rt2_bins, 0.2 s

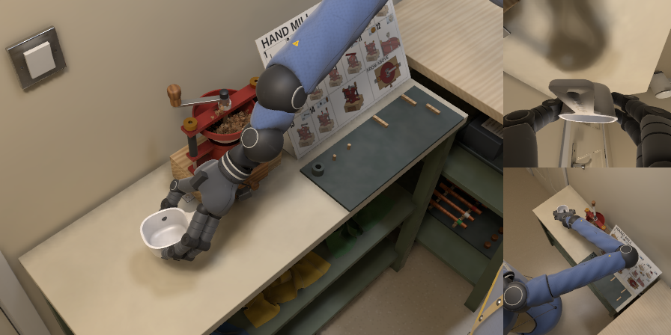R 721 61 112, 42 56 -71, -77 63 5, 73, tips 0 -45 177, 15 47 179, -15 52 178. Base. Camera 243 515 1095, 34 -53 -78, -84 -55 0

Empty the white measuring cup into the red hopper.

0 146 159 110 131 117 156 158 128 128 128 128 128 128 128 128 128 128 128 128
